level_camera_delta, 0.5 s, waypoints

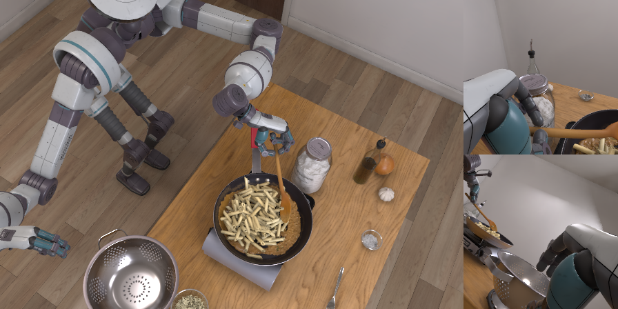R -468 1287 427, 68 72 -15, 71 -69 -9, 52, tips 21 22 153, 30 94 155, 6 94 154. L 202 1255 756, 24 86 -45, -96 14 -24, 1, tips 25 -40 134, 28 -68 135, 9 -56 78. Camera 1479, 3 86 51, 100 -4 0

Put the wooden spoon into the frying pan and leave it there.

R500500500500500498500t500500500i500501500m500501500 L501524513500499501499t501493497i501505498m500500500
